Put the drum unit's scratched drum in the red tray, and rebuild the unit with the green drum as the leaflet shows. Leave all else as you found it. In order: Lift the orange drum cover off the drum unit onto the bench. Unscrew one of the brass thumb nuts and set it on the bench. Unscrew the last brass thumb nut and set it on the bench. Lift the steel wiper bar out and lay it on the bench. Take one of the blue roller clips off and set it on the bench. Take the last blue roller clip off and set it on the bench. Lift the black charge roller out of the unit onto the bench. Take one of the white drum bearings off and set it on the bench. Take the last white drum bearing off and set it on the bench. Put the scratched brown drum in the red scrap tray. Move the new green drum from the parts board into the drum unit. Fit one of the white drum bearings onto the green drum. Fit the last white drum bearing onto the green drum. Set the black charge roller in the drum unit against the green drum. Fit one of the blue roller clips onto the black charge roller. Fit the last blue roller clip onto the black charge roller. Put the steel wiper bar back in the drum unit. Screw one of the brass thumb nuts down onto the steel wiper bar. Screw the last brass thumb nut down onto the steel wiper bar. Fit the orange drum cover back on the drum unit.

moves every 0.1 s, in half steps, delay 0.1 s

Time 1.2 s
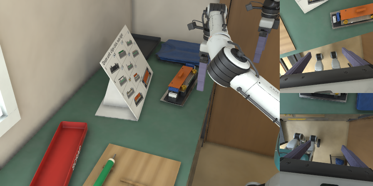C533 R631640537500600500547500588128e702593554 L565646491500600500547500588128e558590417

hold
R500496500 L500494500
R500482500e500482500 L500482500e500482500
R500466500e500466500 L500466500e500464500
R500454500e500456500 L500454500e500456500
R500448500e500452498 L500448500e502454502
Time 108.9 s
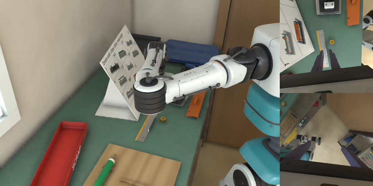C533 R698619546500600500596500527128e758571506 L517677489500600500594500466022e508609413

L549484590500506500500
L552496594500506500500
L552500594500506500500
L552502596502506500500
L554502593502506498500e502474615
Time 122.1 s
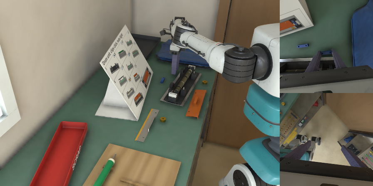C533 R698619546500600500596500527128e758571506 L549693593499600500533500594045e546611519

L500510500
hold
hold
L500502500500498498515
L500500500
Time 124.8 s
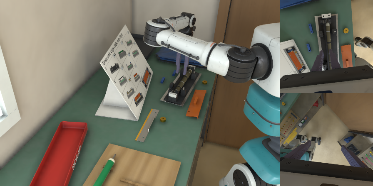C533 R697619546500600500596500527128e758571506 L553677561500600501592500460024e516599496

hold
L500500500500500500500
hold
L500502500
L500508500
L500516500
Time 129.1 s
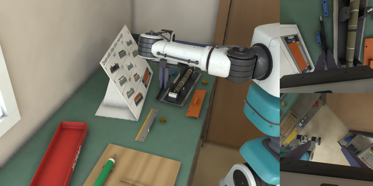C533 R698619546500600500596500527128e758571506 L531695558500600500594500467011e510608489

hold
hold
hold
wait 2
L500488500e500488502
L500474500
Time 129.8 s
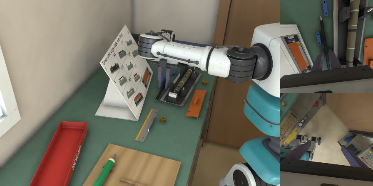C533 R697619546500600500596500527128e758571506 L531695558500600500594500467024e510608489

L500450500
L501432496
L505428479500504500500
L512436458500506500526
L517458433500506500500e476476447
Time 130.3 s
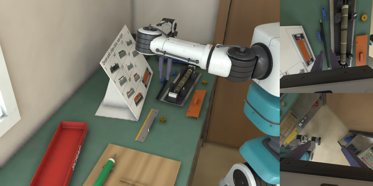C533 R698619546500600500596500527128e758571506 L532680555500600500594500465024e508602486

L520480414498508500500
L523494404498508498500
L523500408498508498500
L521506420498506498500
L517510437498504500500
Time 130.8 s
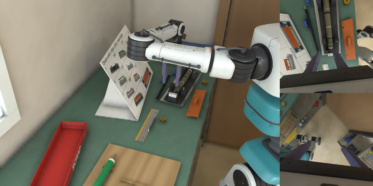C533 R697619546500600500596500527128e758571506 L538676532500600501591501459050e502600468

L509514462
L504516483
hold
L500504498
hold
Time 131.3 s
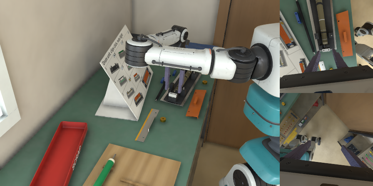C533 R697619546500600500596500527128e758571506 L539678525499600500591501458050e500601462

L500500500
L500502500
L500510500500502498500
L500522500
L500530500
L500532500
L500524500
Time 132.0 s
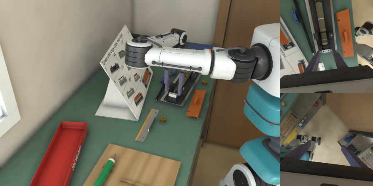C533 R697619546500600500596500527128e758571506 L539683525500600500590499457050e500603462

L500514500
L500506500
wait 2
L500500500500500500460
L500500500500500500460
L500500500500500500460
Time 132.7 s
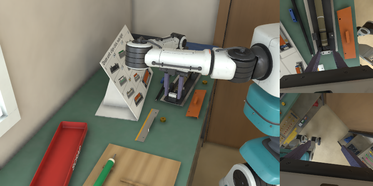C533 R697619546500600500596500527128e758571506 L539686525500600500590499457050e500604463

hold
L502500500500500500464
hold
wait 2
L502472500e499486496
L502450500e499478492
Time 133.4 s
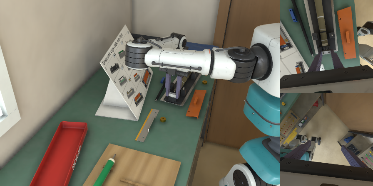C533 R697619546500600500596500527128e758571506 L539686525500600500590500457035e500604463

L500460498
L500488498
hold
hold
L499490496
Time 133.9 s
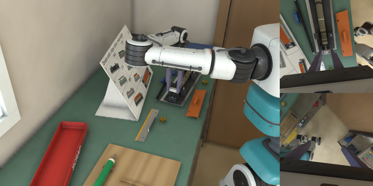C533 R697619546500600500596500527128e758571506 L539679525500600500590500457035e500601462

L501482490500498500500
L507482467500494500500
L513494448500492500500
L511520448500490500500
L508548458498488500500
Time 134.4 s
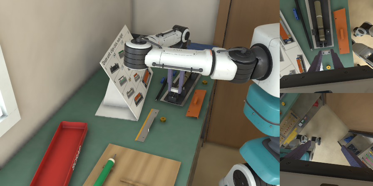C533 R697619546500600500596500527128e758571506 L541676518500600500592500460035e499601456

L505568477498490500500
L503572492
L500556498
L500538500
L500524500
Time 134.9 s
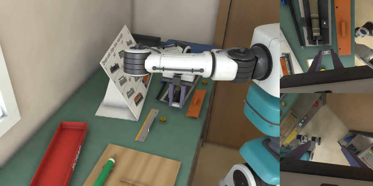C533 R697619546500600500596500527128e758571506 L542692513500600499594500466035e499606454

L500516500
L500510500
hold
hold
L500502500500498500515
L500500500
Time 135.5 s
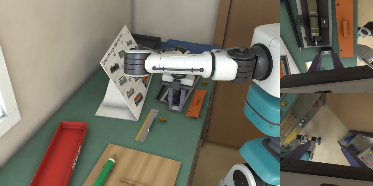C533 R698619546500600500596500527128e758571506 L542696513500600500594500466035e499607455

hold
hold
hold
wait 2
L500486500
L500470502
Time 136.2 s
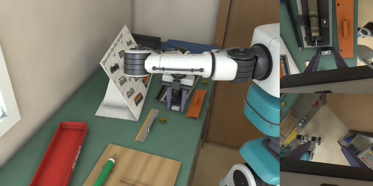C533 R697619546500600500596500527128e758571506 L542696512500600500594500467050e499607455

L500444502e499480490
L503424508500502500500e501476494
L510424529e503474524
L519440552
L527464577498502500500
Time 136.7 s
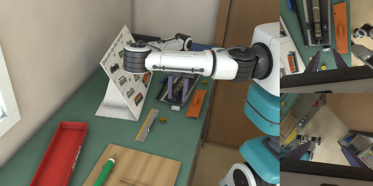C533 R697619546500600500596500527128e758571506 L543680515500600500594500466050e499602455

L533486594500504500500
L536498600500504500500
L534500600500504500500
L534500600502504500500e543494593
L536500600502504500500e549496588
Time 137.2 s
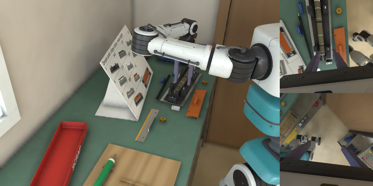C533 R697619546500600500596500527128e758571506 L552675539500600499593500464050e506599481

L536500600502504500500e552498580
L535502602502504500500e560504578
L533500602504504499500e565506576
L535500602504504499500e573504573
L535502602502504502500
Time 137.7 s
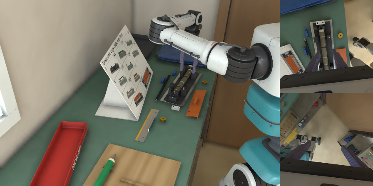C533 R697619546500600500596500527128e758571506 L562675567500600499592499460050e522599504

L534502598502504502500
L529506589
L523510574
L512514545
L503516520
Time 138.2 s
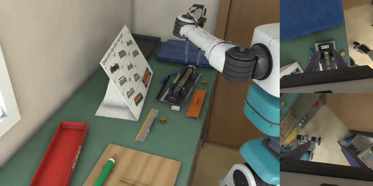C533 R697619546500600500596500527128e758571506 L571676591501600499591499458050e547603520

L497512508
hold
hold
hold
L498510498502502500500
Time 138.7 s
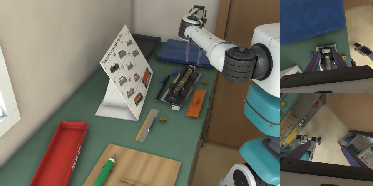C533 R698619546500600500596500527128e758571506 L572679593500600500591500458050e551604522

L498522498
L498530498
L500532500
L500524500
L500516500
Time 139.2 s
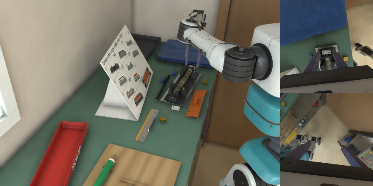C533 R697619546500600500596500527128e758571506 L571683593500600500590500457050e550607521

hold
hold
L500500500500500500460
L500500500500500500460
L500500500500500500460
hold
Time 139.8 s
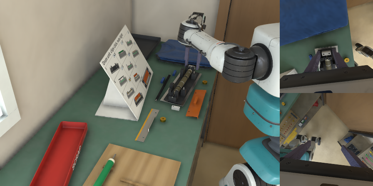C533 R697619546500600500596500527128e758571506 L571686593500600500590500457050e550609521

L500500500500500500460
L500500500500500500490
L500500500500500500490
L500500500500500500490
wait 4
L500472500
L500450500
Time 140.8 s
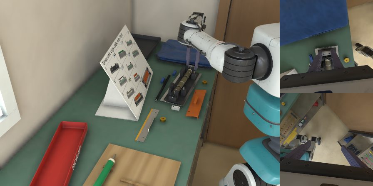C533 R697619546500600500596500527128e758571506 L571686593500600500590500457035e550609521

L500458500
hold
L500500500
hold
L502498500
Re500500500 L508490501e506488501
